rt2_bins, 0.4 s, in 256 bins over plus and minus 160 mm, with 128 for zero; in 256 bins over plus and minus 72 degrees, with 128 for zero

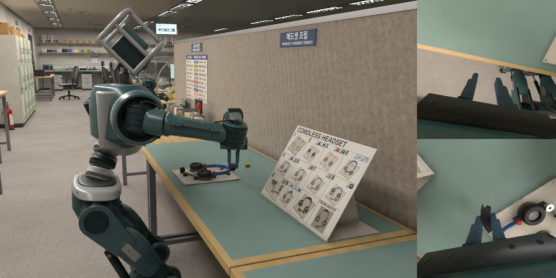R 456 -43 81, -1 -1 -100, -93 36 1, 19. L 202 449 182, 0 0 -100, -1 -100 0, 37. Base. Camera -121 -1472 517, 30 93 -21, 95 -31 0

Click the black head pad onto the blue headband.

0 145 215 126 122 118 158 234 128 128 128 128 128 128 168 128 128 128
